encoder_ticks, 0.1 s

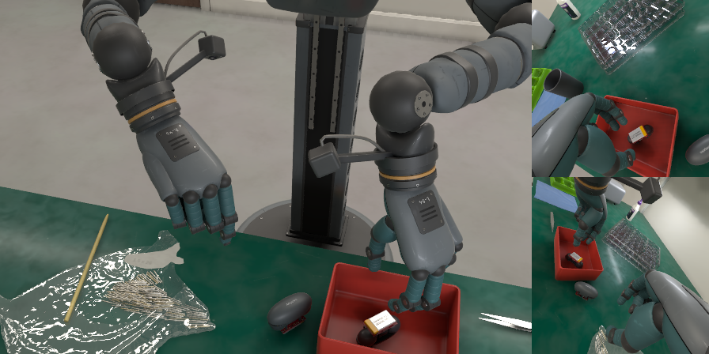R joints 69 22 -54 68 75 -66 -16, 579 -28 151, 2 11 -99, 63 77 10, 21, tips 15 22 124, 15 73 126, 7 43 74, -10 40 66, -21 39 59. L joints 76 30 -73 70 52 -89 83, 573 185 102, -13 -20 -97, -69 -69 24, 37, tips 15 -21 124, 24 -73 125, 6 -72 125, -10 -42 60, -22 -40 54. Torso joints 663. Camera 1031 161 651, -72 -20 -66, -26 97 -1
2838,2294,1432,2818,2896,1298,1870,21,15,22,124,15,73,126,7,43,74,-10,40,66,-21,39,59,2915,2391,1218,2850,2643,1031,2995,37,15,-21,124,24,-73,125,6,-72,125,-10,-42,60,-22,-40,54,663

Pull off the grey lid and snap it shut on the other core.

2838,2294,1432,2817,2896,1298,1870,21,15,21,124,15,72,126,7,43,75,-10,41,65,-21,39,59,2949,2391,1237,2856,2660,986,2980,37,16,-20,124,24,-73,125,6,-73,125,-10,-42,64,-22,-40,57,663
